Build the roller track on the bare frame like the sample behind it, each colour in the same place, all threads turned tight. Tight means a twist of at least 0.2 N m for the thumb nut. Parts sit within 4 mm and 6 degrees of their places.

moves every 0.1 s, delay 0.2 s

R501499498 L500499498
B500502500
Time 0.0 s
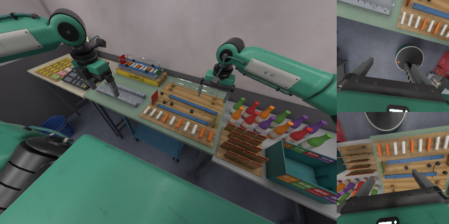C550 R549597351500600500408500540110e617553288 L432579340500600499592500460110e351532295 E523550

B501506500
B503512499
B505519499
B506526499
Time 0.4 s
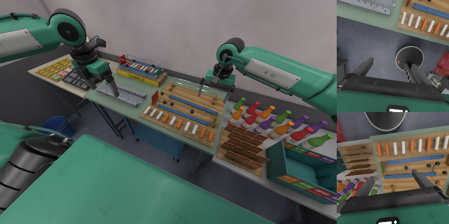C550 R549597351500600500408500540110e617554289 L431578340500600499592500460110e350533295 E523550

B507532499
B508538499
R499499499 B509543498
B510548498
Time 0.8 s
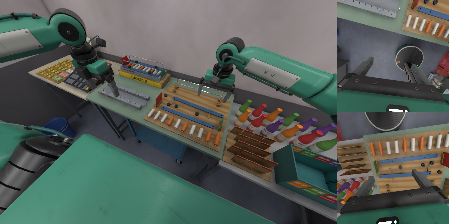C550 R549597351500600500408500540110e617553288 L431579340500600499592500460110e350533295 E523550

B512553498
B513557498
B514561497
B514564497
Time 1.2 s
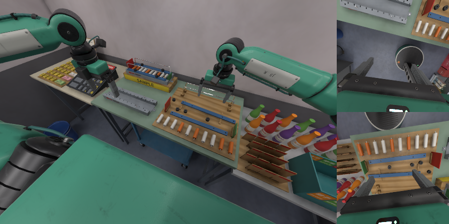C550 R549597351500600500408500540110e620553287 L431579340500600499592500460110e353533293 E523550

B515568497
B515570498
B515571498
B516572497
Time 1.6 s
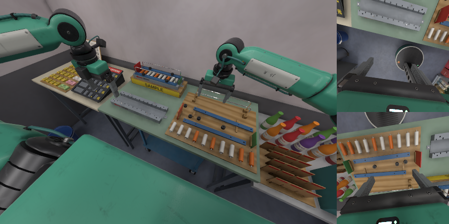C550 R549597351500600500408500540110e617553288 L431579340500600499592500460110e350533295 E523550

B516573497
B516573497
B516572497
B516571497
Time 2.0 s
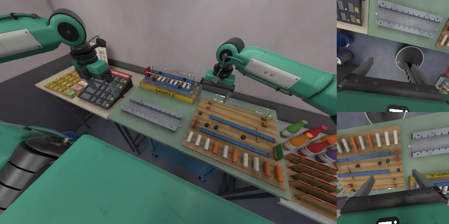C550 R549597351500600500408500540110e617553288 L431579340500600499592500460110e351532295 E523550

B516570497
B515567497
B514564498
B513561498
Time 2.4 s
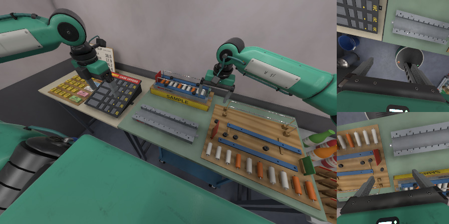C550 R549597351500600500408500540110e618553288 L432579340500600499592499460110e351532295 E523550

B513557498
B512553498
B510548498
B509543498
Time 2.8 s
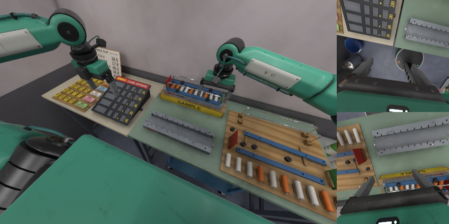C550 R549597351500600500408500540110e618553288 L432579339500600499592499460110e351532294 E523550

B508537498
B507531499
B506526499
B504519499
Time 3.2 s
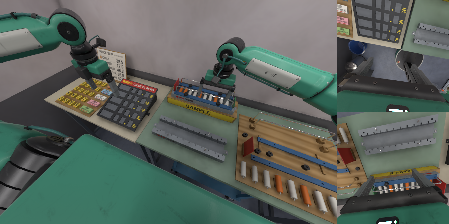C550 R550597351500600500408500540110e618553287 L432579339500600499592499460110e351532294 E523550

B503513499
hold
hold
hold
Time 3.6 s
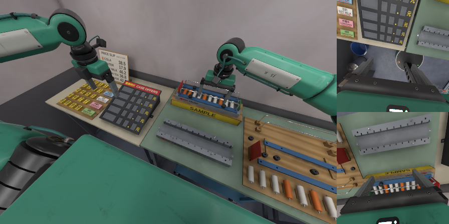C550 R550597351500600500408500540110e618553287 L432579339500600499592499460110e351532294 E523550

hold
hold
hold
hold
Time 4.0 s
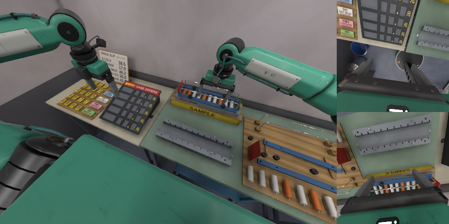C550 R549597351500600500408500540110e617554288 L431579340500600499592500460110e350532295 E523550

hold
hold
hold
hold
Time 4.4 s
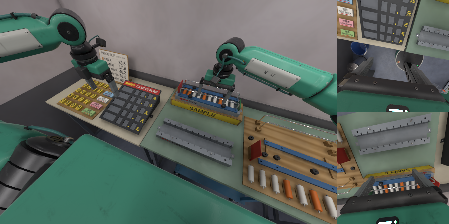C550 R549597351500600500408500540110e617553288 L432579340500600499592500460110e351532295 E523550

E496500
E477500
E447500
E412499
E386499
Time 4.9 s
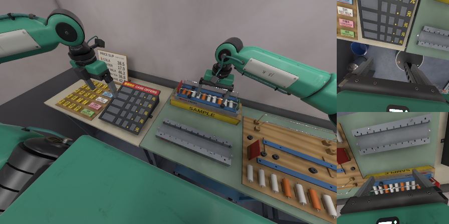C550 R544597353500600500407500536110e615553293 L427579337500600499593500464110e348532288 E521550

E373499
E379499
E402499
E437499
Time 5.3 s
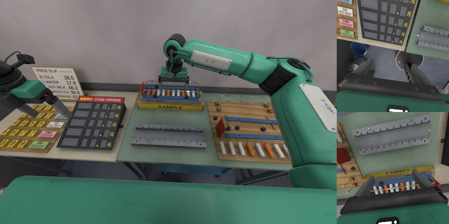C550 R484597362500600500400500490110e575554340 L387579295501600499600500509110e338533216 E494550

hold
hold
hold
hold
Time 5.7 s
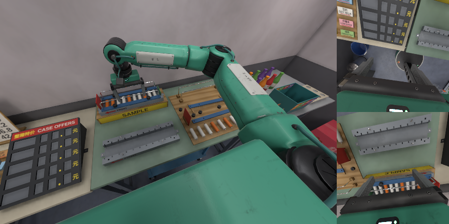C550 R449597353500600500407500464110e542554357 L374579262501600499593500536110e348533174 E478550

hold
hold
R507500499500504500490
R513502499500509500470
R520504499500514500500
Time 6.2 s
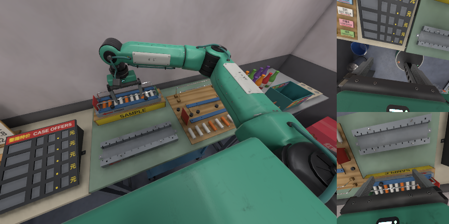C550 R449598353500600500406500465100e542554357 L374579261501600499593500537110e349533172 E478550

R525505499500517500480
R527505499500519500500
R528505499500520500487
R527505498500520500500
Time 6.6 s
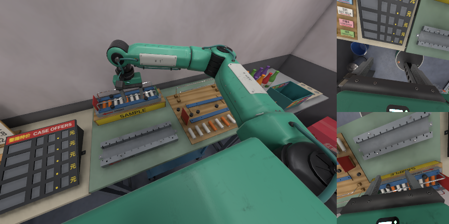C550 R457600353500600500401500484060e551555358 L374579261501600499593500537110e349533172 E478550

R527506498500520500492
R527506498500519500500
R528506499500519500497
R527506499500519500500
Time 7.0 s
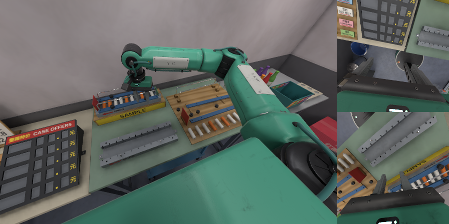C550 R467602352500600500401500513039e562557358 L373579261501600499593499537110e348533172 E478550

R525507498499518500500
R524507498499518500500
R524507499500518500500
R526507499500518500500
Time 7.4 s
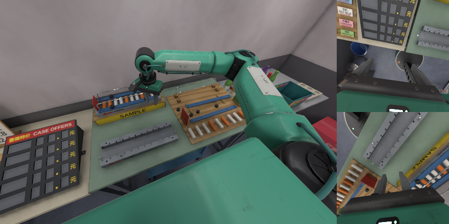C550 R478605352500600500408500539036e572559356 L373579261501600499593500537110e348533172 E478550

R527508499500519500500
R527508498500519500500
R527508498500519500500
R527508499500519500500
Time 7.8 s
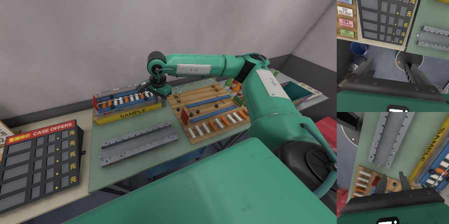C550 R488609352500600500422500563036e583561354 L373579261501600499593499537110e348533172 E478550

R527509499500520500500
R527510498500520500500e526501489
R527510498500520499500
R527509499500519500500
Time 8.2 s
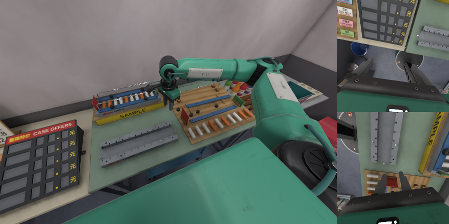C550 R499613351499600500444500583036e594563349 L373579262501600499593500537110e348533172 E478550

R527511499500519500500
R527510499500520500500
R526510498500520500500
R527510498500520500500
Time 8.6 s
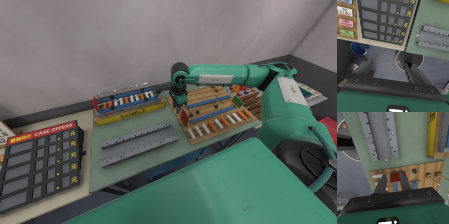C550 R510619351500600500469500595036e605565343 L373580262501600499593500537110e348534173 E478550

R527510499500519500500
R527511498500519500500
R526512498500520500500
R526512499500520499500
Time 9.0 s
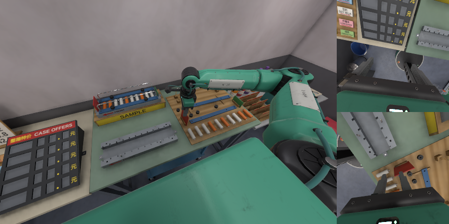C550 R521623351499600500498500600036e615567336 L373580262501600499593500537110e348534173 E478550

R527512499500519499500
R527512498500519500500
R527512498500520500500
R526512498500520500500
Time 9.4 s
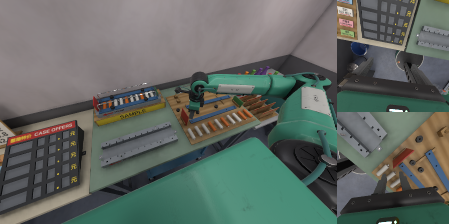C550 R532629351500600500526500596036e624567328 L373580262501600499593500537110e348534173 E478550

R526513499500519500500
R526513499500519500500
R526513498500520500500
R527513498500520500500
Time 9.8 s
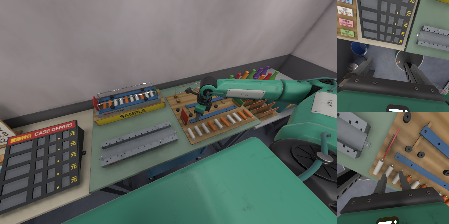C550 R543635350500600500553500585036e631566320 L373580262501600499593500537110e348534173 E478550

R527514498500519500500
R526514499500520500500
R526514499500520500500
R526514499501520500500
